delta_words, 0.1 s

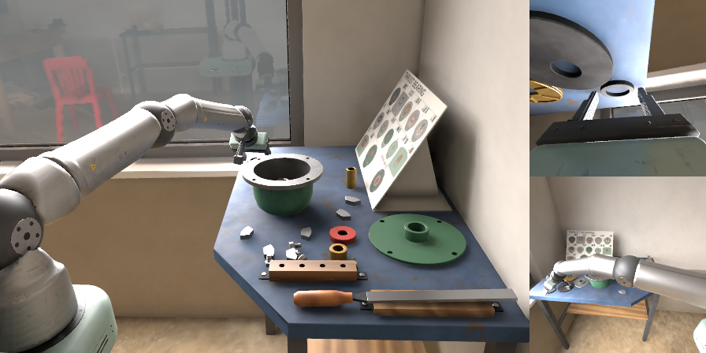R -55 537 1339, 16 76 62, -97 0 25, 72. Camera 553, -2 41 91, 100 5 0

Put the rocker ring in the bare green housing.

R right 0 close 40
